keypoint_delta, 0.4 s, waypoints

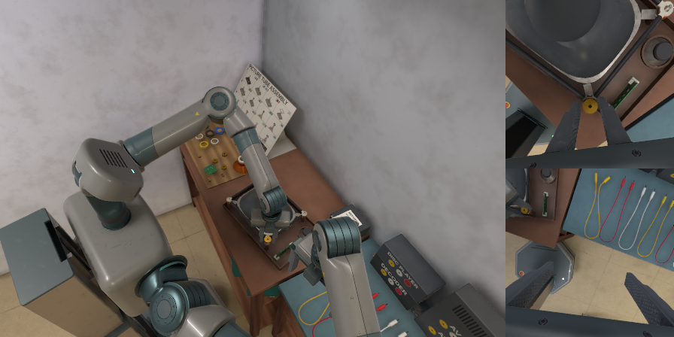R 161 766 268, 0 100 0, 63 0 -78, 128. L 75 1052 552, -1 100 0, 100 1 -8, 34. Base. Camera 1144, 1 76 65, 100 -2 0

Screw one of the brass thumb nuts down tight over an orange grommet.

R500500500501501499501500499 L499500501481499481523500515 B500500499
